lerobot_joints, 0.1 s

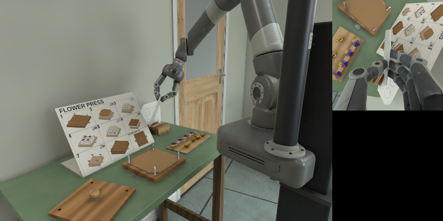R joints 24 19 20 109 15 58 -90, 596 72 1053, 17 47 -86, 61 64 47, 0, tips 0 -11 175, 30 9 177, 0 9 177, -30 7 178. Torso joints 753. Base. Camera -293 671 1279, 79 -55 -27, -58 -81 -3
{"j1.pos": 24.1, "j2.pos": 18.7, "j3.pos": 20.1, "j4.pos": 109.0, "j5.pos": 14.9, "j6.pos": 58.3, "j7.pos": -89.8, "grip.pos": 0, "thumb_x.pos": 0.0, "thumb_y.pos": -11.2, "thumb_z.pos": 175.3, "index_x.pos": 30.3, "index_y.pos": 9.5, "index_z.pos": 177.4, "middle_x.pos": 0.0, "middle_y.pos": 8.7, "middle_z.pos": 177.1, "ring_x.pos": -30.3, "ring_y.pos": 7.3, "ring_z.pos": 178.0, "t1.pos": 753.4, "forward.pos": 0.0, "left.pos": 0.0, "turn_left.pos": 0.0}

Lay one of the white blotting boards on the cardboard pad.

{"j1.pos": 28.5, "j2.pos": 19.1, "j3.pos": 23.7, "j4.pos": 112.3, "j5.pos": 19.9, "j6.pos": 60.5, "j7.pos": -103.0, "grip.pos": 0, "thumb_x.pos": 0.0, "thumb_y.pos": 6.4, "thumb_z.pos": 166.5, "index_x.pos": 30.3, "index_y.pos": 1.2, "index_z.pos": 173.5, "middle_x.pos": 0.0, "middle_y.pos": 0.9, "middle_z.pos": 173.7, "ring_x.pos": -30.3, "ring_y.pos": -4.1, "ring_z.pos": 172.9, "t1.pos": 753.4, "forward.pos": -0.1, "left.pos": 0.0, "turn_left.pos": 0.0}
